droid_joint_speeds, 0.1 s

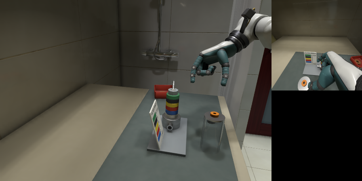R joints 10 17 127 22 -86 55, 488 -226 216, 25 55 -79, 88 -47 -5, 50, tips 15 2 125, 15 91 125, 6 44 74, -10 40 66, -22 39 60. Torso joints 448. Base. Camera 718 346 410, -2 -93 -37, -100 2 -1

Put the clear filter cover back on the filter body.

[-0.69, 0.43, -0.08, 0.72, 1.30, -0.06, 0.48, 0.000, 0.000, 0.000, 0.000, 0.000, 0.000, 0.000, 0.000, 0.000, 0.000, 0.000, 0.000, 0.000, 0.000, 0.000, 0.000, 0.000, 0.000, 0.00]
